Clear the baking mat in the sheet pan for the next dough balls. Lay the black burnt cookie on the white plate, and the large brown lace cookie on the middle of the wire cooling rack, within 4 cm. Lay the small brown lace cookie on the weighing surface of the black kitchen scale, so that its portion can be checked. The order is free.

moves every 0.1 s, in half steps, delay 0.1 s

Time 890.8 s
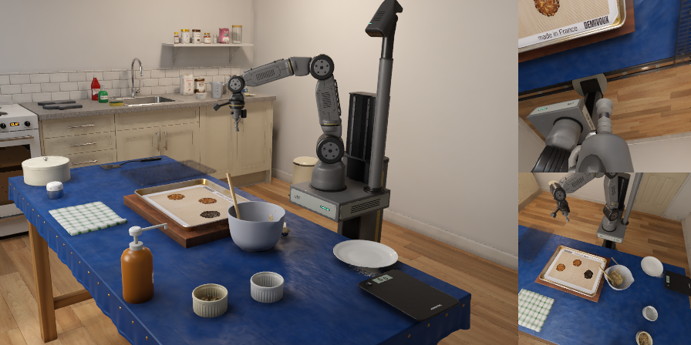C516 R475604761500600500438500579040e560535752

hold
R497506484
R491514461
R487524436
R484532417
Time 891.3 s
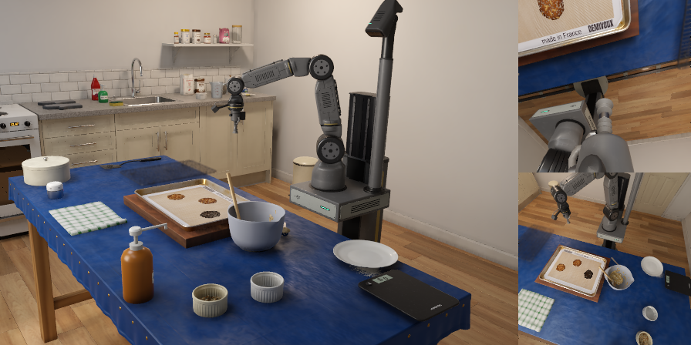C516 R474607752500600500438500579040e558536751

R481536407
R480538406
R480538406
R481538404
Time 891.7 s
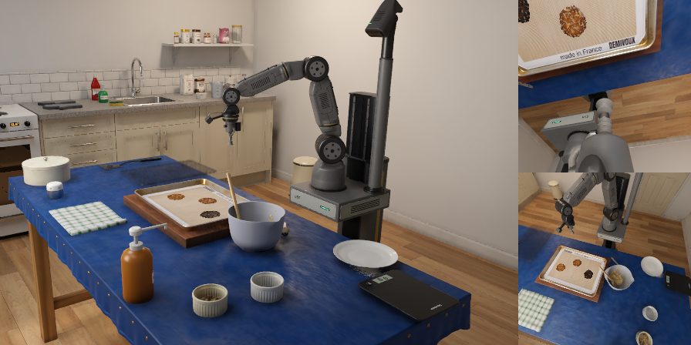C516 R470616731500600500438500579040e550538748

R481536404
R481536404
R481536404
R481536404
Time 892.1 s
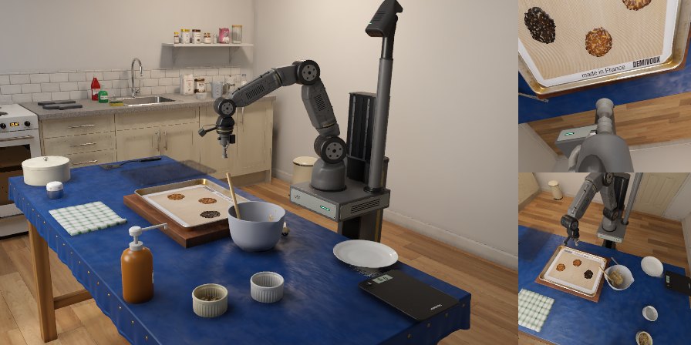C516 R466624710500600500438500579040e540542742

R480534406
R479534404
R481536404
R481536404
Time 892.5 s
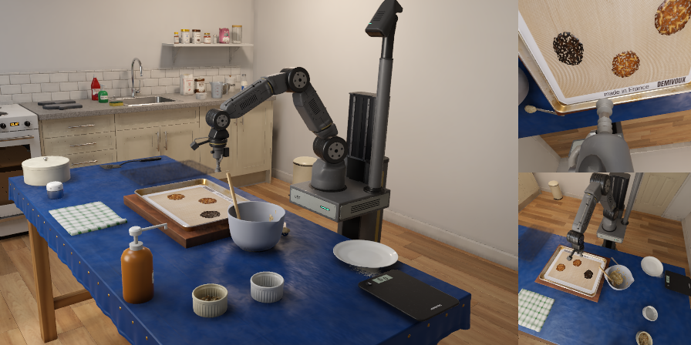C516 R462632688501600500438500579040e529550732

R481540410
R483546416
R488548435
R493546462
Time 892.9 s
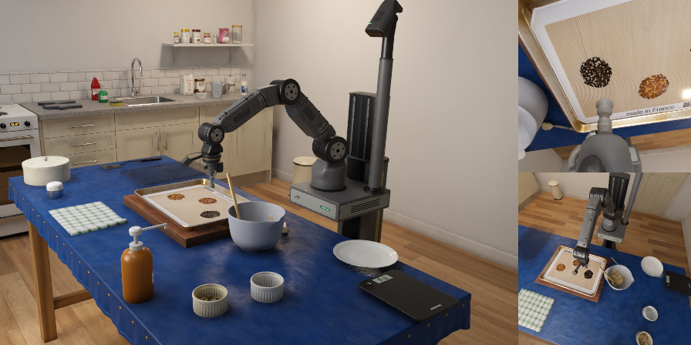C516 R458642670501600500438500579040e521560721

R497530484
R499512496
hold
hold
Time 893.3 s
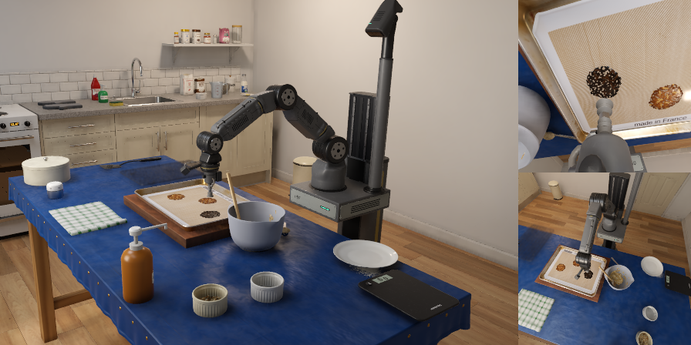C516 R458646668500600500438500579040e519563720

R500522500
R502546499
R500558497
R502556499
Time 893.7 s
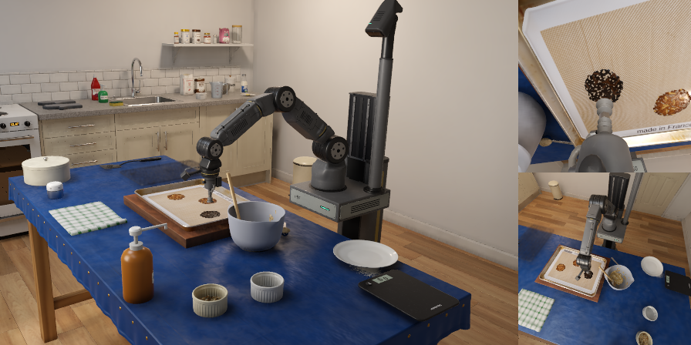C516 R458654668500600500438500579040e517566718

R500546500
R500534500500500500460
R500522500
R500516500
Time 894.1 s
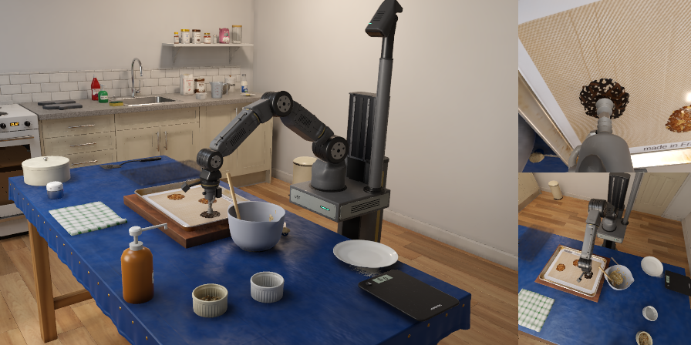C516 R458662668500600500438500579040e515569717

hold
hold
hold
R500502500
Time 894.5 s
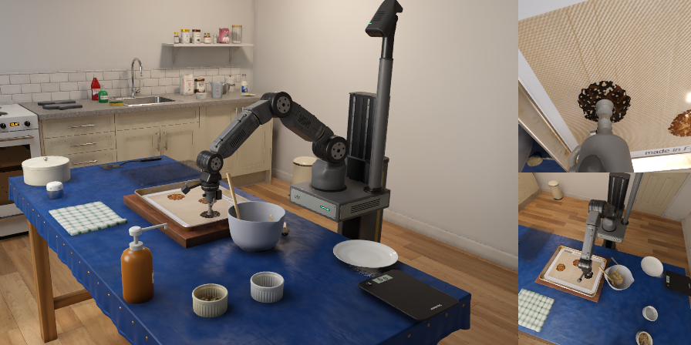C516 R458663668500600500438500579000e515569716

hold
hold
R503486503
R509470508
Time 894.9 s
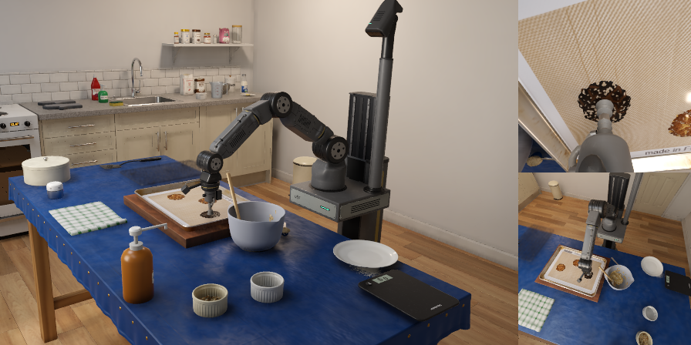C516 R458662668500600500438500579000e515569717

R525454518
R538446528
R543452527500500500500
R538466521
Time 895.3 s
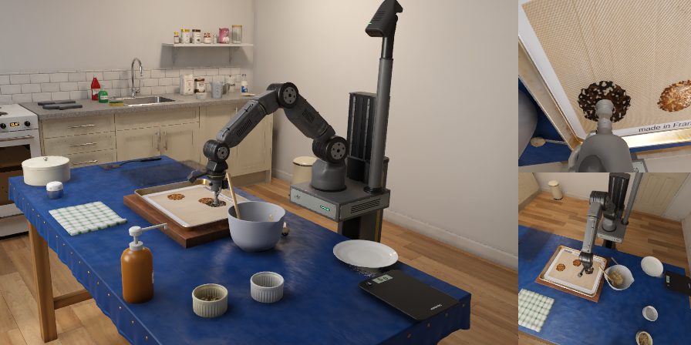C516 R465652673500600499438500579000e523558722

R522484511
R507496502
hold
hold
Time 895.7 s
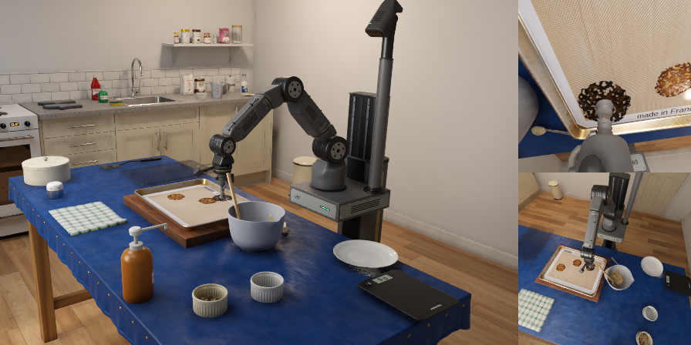C516 R468650674500600500438500579000e525556723

R522488505
R547476511
R573468510
R589466505
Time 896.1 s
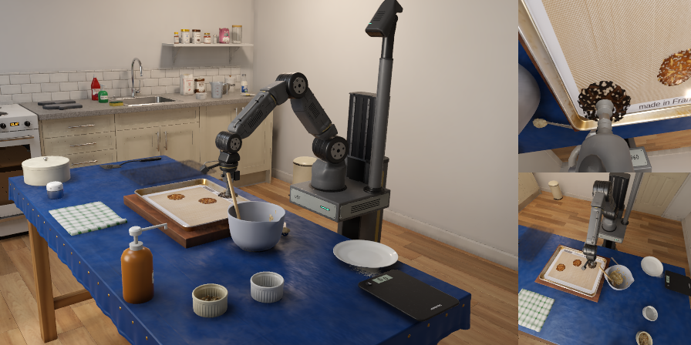C516 R478645676500600500438500579000e533549726

R597470496
R598476487
R596482476
R596486469
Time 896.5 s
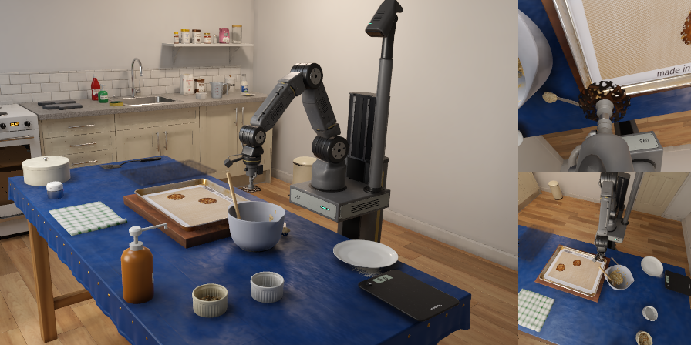C516 R500639673500600500438500579000e546542730

R596490463
R594492457
R590496452
R589500448
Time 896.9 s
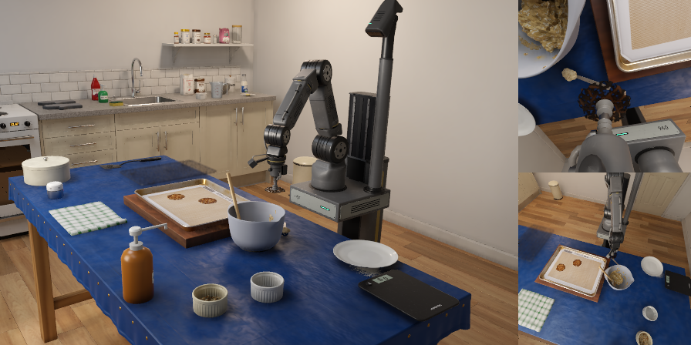C516 R521638664500600500438500579000e554540729

R587500445
R584502442
R582506439e500510469
R581506434e497514461
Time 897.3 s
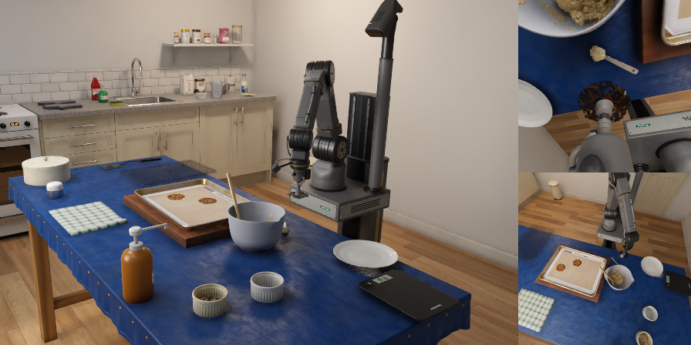C516 R540638652500600500438500579000e556541723

R578508434
R577510433
R575512431
R574514429
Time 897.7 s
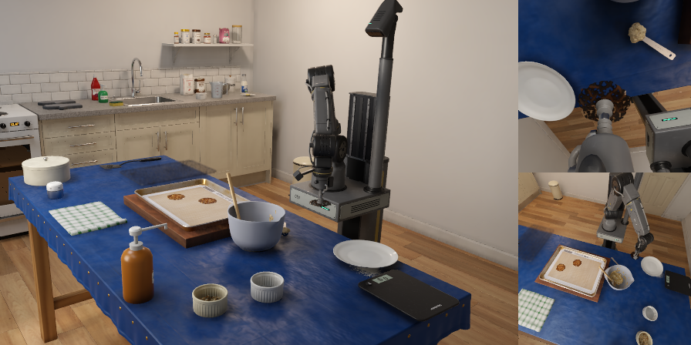C516 R557640637500600500438500579000e557546711

R573516428
R569518426
R567520424
R565524424
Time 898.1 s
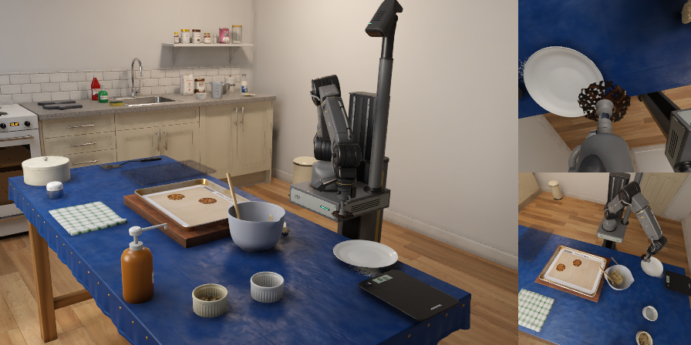C516 R573644620500600501438500579000e561555697

R560530428
R552536434
R538538451
R521536472
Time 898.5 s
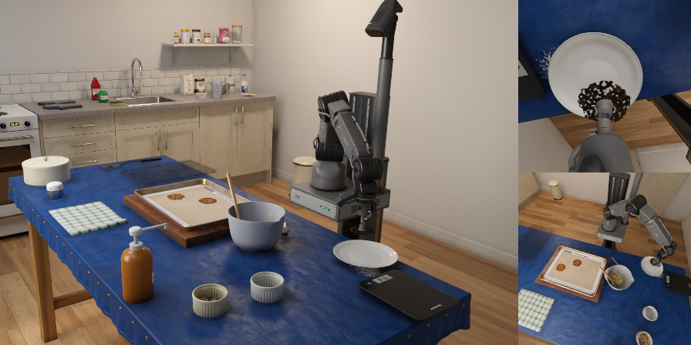C516 R585652606500600501438500579000e567568684

R508520488
hold
hold
hold
hold
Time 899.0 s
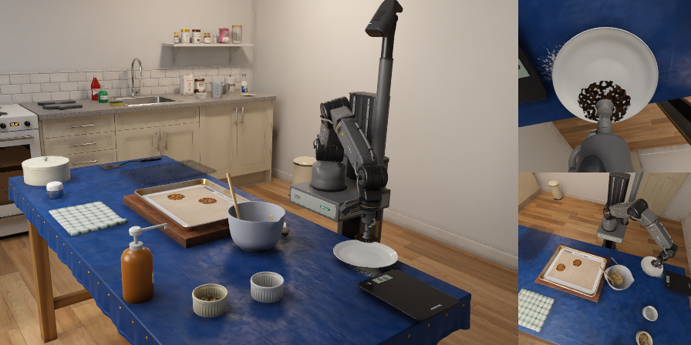C516 R586655605500600500438500579000e567570683

R498522501
R498544501
R499552498
R500550500
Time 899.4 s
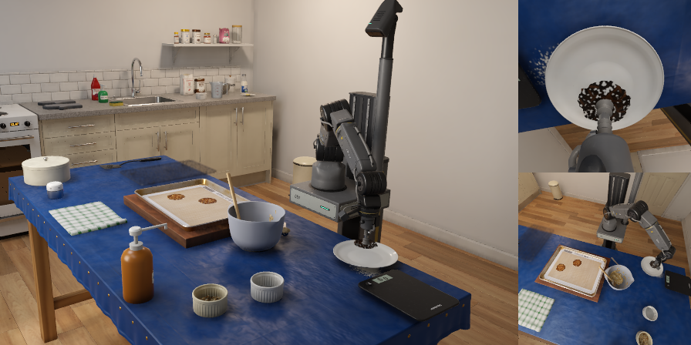C516 R586662605500600500438500579000e568573680

R500542500
R500532500
R500522500
R500514500498500501530
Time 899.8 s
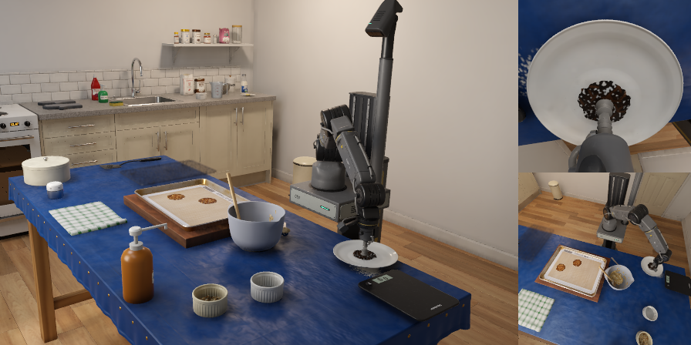C516 R586670605500600500438500579000e568577678

R500510500
Re493506498
R501504502
hold
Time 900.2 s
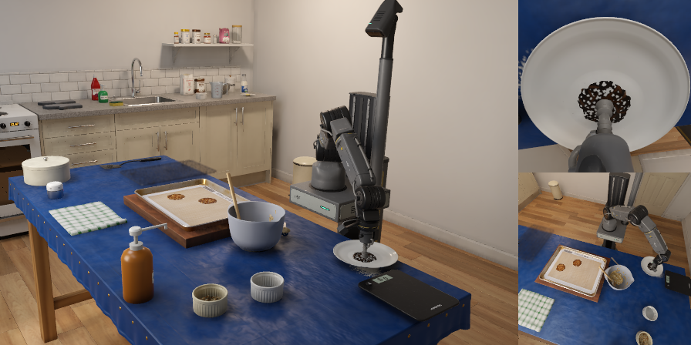C516 R586671605500600499438500579040e567578678

hold
hold
R498486501
R494470505
R483452514
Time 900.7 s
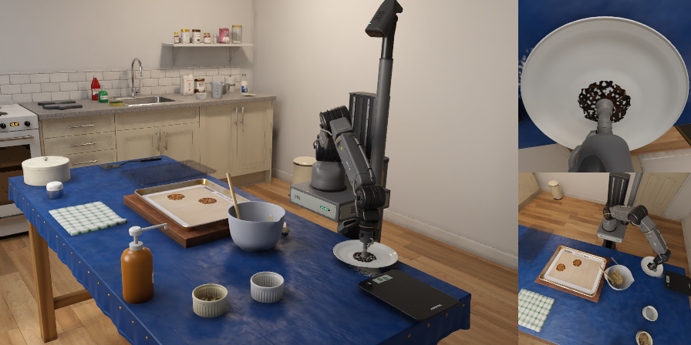C516 R586669605500600500438500579040e567576679

R471436524
R456432538
R442436550
R435442556
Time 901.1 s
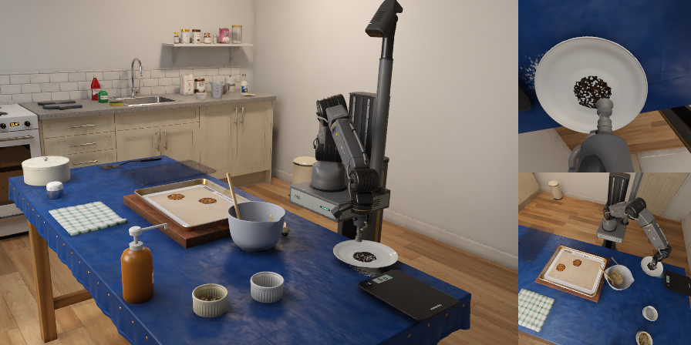C516 R578656612500600499438501579040e562563689

R430450560
R427460562
R424466562
R422472563
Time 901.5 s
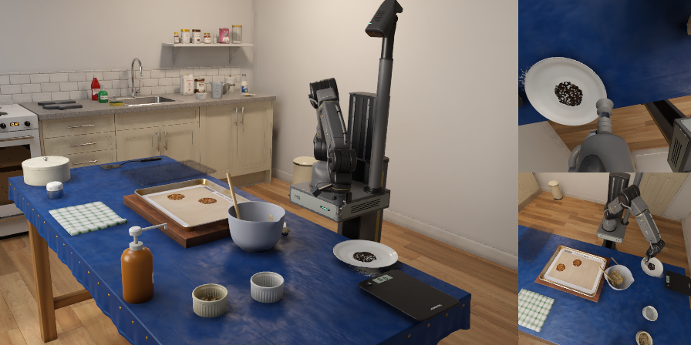C516 R562645625500600499438501579040e556552703

R421476564
R420480563
R418484564
R418488564
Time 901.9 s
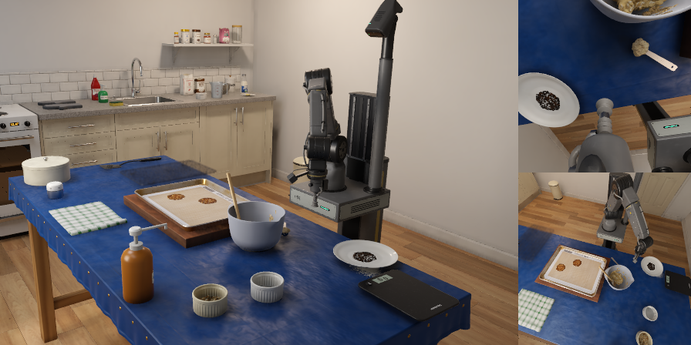C516 R544640639500600499438501579040e553545716

R417490563
R418492561
R417494563
R417496563
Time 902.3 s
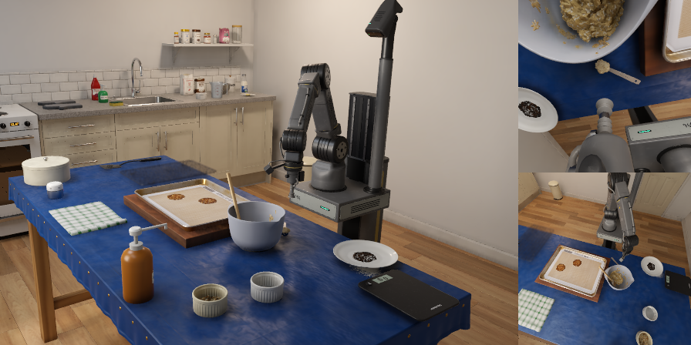C516 R525638653500600499438501579040e551542724

R417498563
R416498561
R416500561
R416500561502500499500e470504520
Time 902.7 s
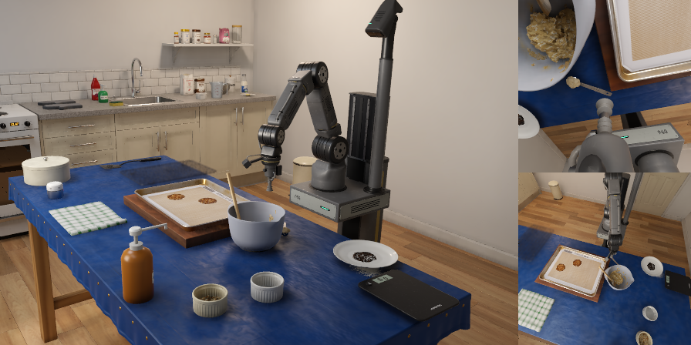C516 R506637667500600499438501579040e547542729

R414502562
R414504562
R416504558
R416506558
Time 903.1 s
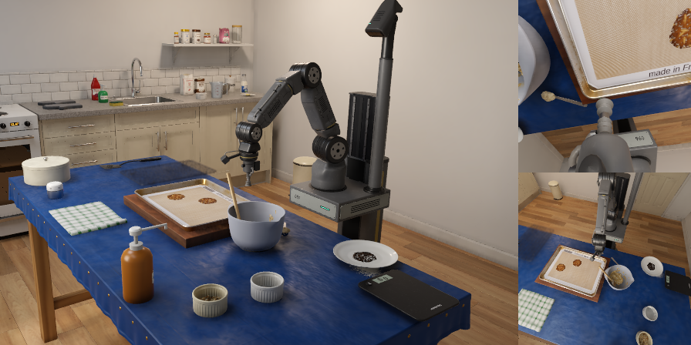C516 R487638681501600500438501579040e540544733

R414508559
R414510559
R413512558
R416516555
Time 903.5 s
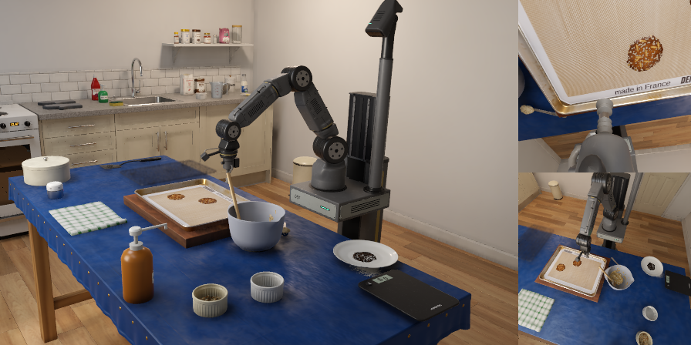C516 R467640694501600500438501579040e530548735

R422522550
R445528537
R468530521
R485518510
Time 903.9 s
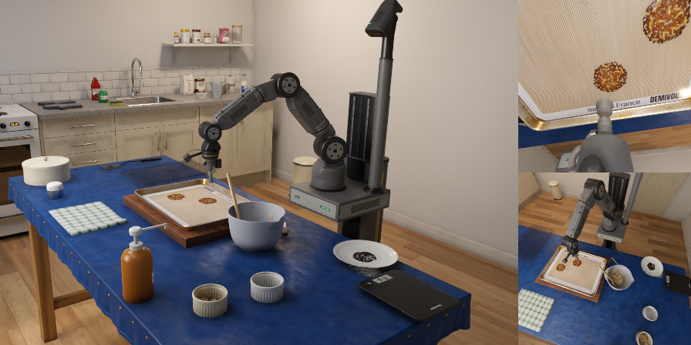C516 R453645703501600500438501579040e521555737

hold
hold
hold
R500522497
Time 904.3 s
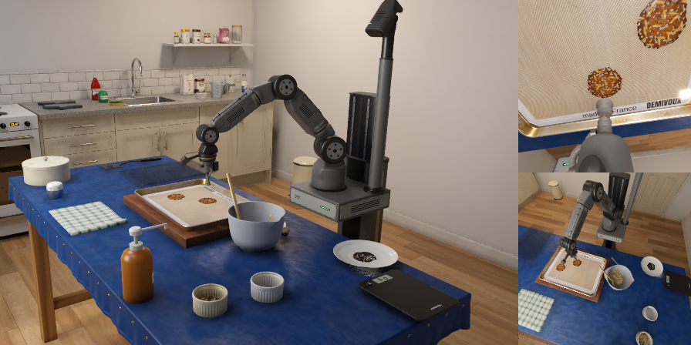C516 R451647704500600500438500579040e521555737

R500546497
R502556499
R500552500
R500544500
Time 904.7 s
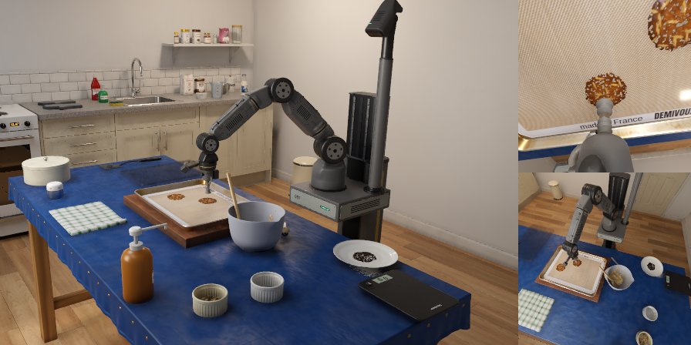C516 R452657704500600500438500579040e516559735

R500534500500500500460
R500522500
R500514500
R500508500
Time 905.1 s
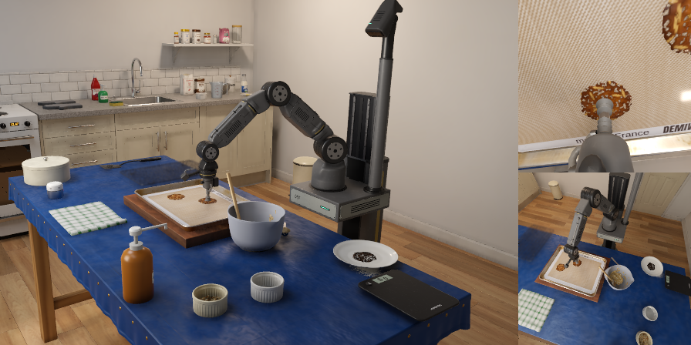C516 R452663704500600500438500579040e514561735

hold
hold
hold
hold
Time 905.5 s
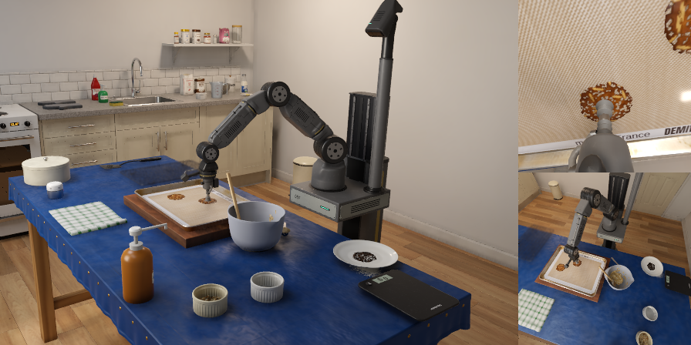C516 R452663704500600500438500579000e514561735

hold
R500486503
R498470507
R492452522
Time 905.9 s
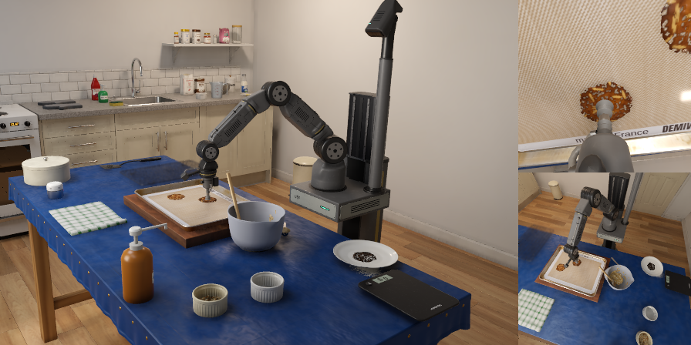C516 R451660704500600500438500579000e516560735

R487442541
R479448566
R471460585
R468474593e497496547
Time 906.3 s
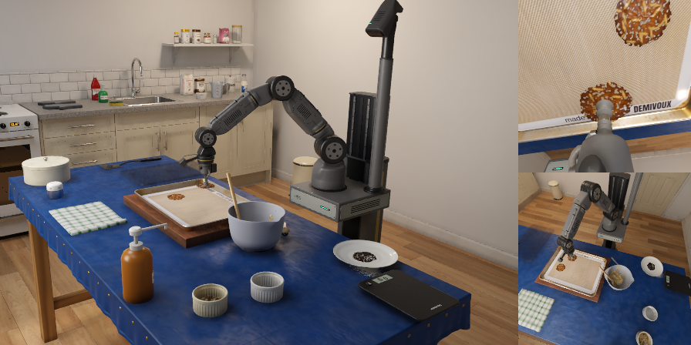C516 R447649718500600499438501579000e518556742

R466486597e492504548
R466496600
R467502599
R467504596
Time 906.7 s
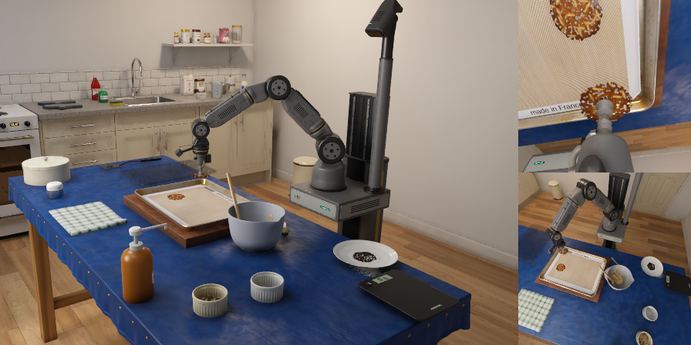C516 R439647740500600499438501579000e516558752

R469504592
R477504573
R485502551
R492502525
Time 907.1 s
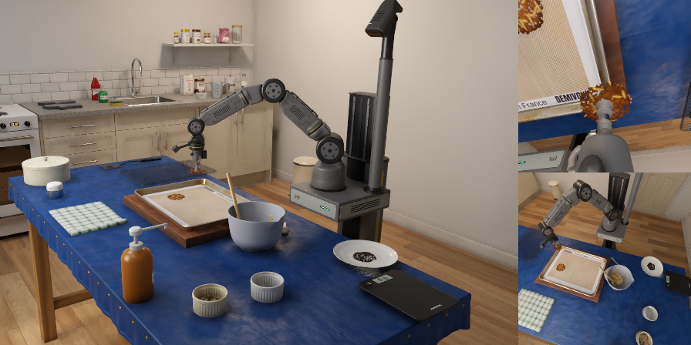C516 R434648756500600499438501579000e513562759

hold
R500500500
hold
B500499500
B500493500
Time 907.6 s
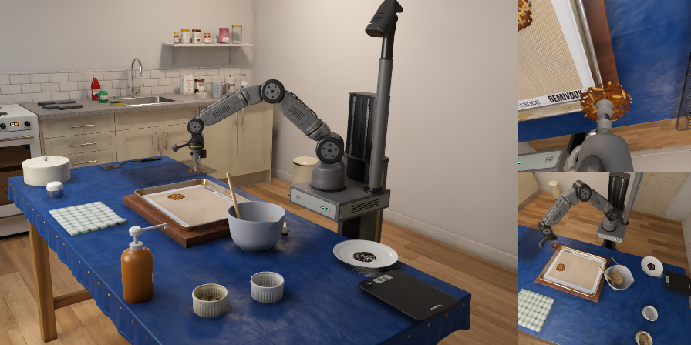C516 R433648758500600500438500579000e512562759

B500481500
B500467500
B500455499
R498500501 B500447499
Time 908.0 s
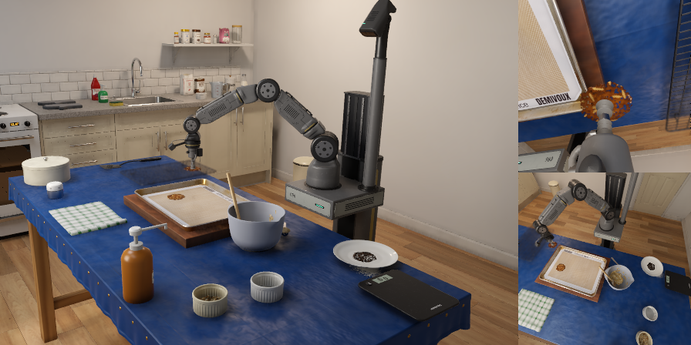C516 R425648768500600500438500579000e504562770

B500442500
B500440500
B500441499
B500446499
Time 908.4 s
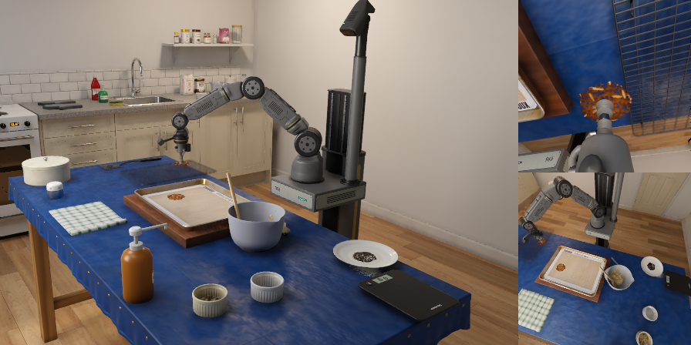C516 R408648789500600500438500579000e488562790

B501455500
B501465500
B499477500
B499491500
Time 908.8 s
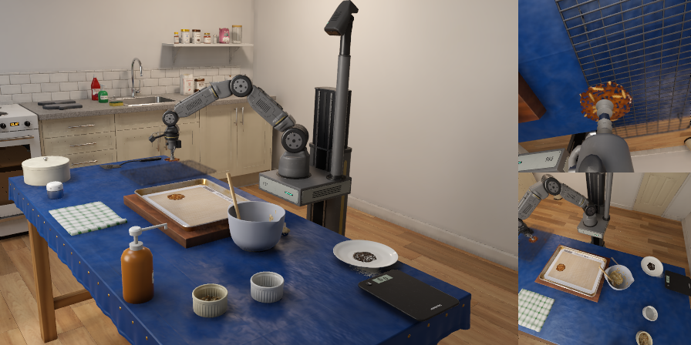C516 R398648802500600499438501579000e477562804

hold
hold
hold
hold
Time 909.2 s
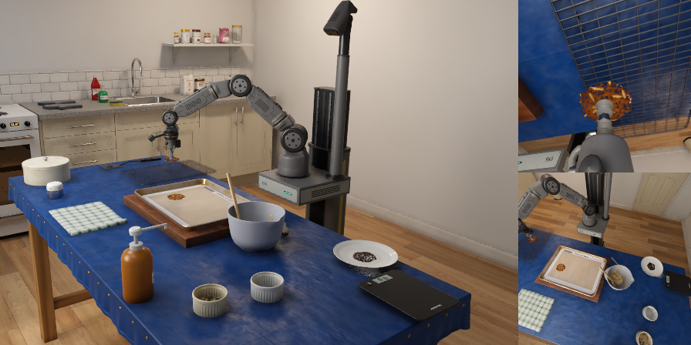C516 R398648802500600500438500579000e478562803

hold
hold
R492504522
R483514545
R478538562
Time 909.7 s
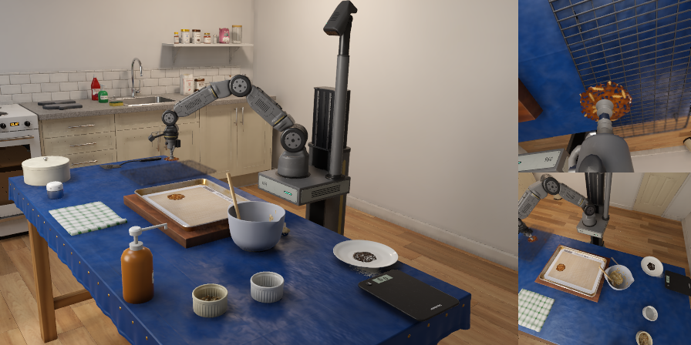C516 R397649805500600500438500579000e476564806

R475558564
R479562556
R484554544
R491542530
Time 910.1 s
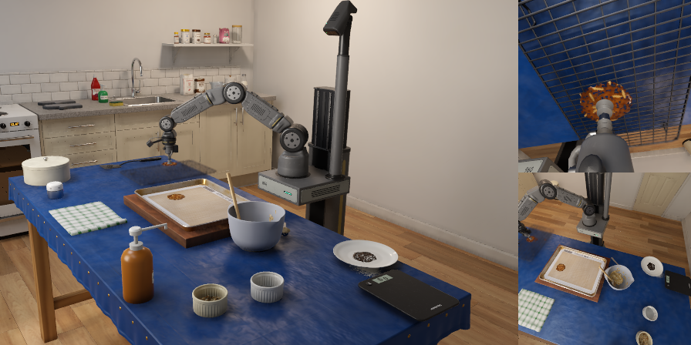C516 R392661818501600499438501579000e470574811

R494532515
R497524505
R498516501500500500530
R500510500
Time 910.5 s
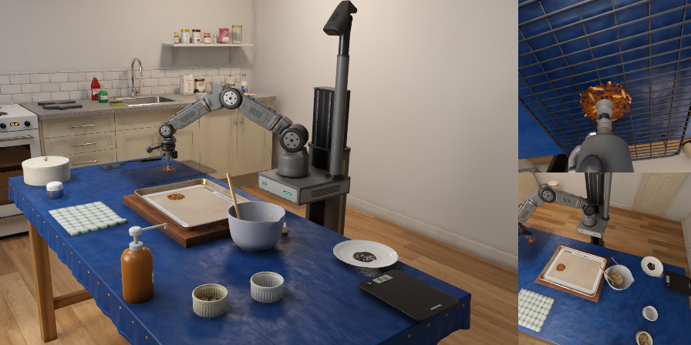C516 R391667821500600500438500579000e468578812

R500506500
hold
hold
hold
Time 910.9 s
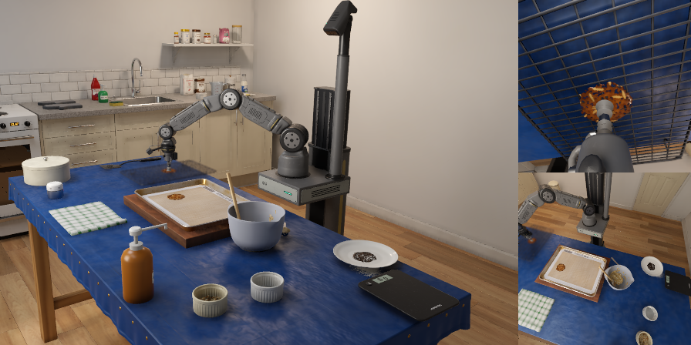C516 R391668821500600500438501579040e467578812

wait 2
R500486497
R504470492
R507452477
R508438460
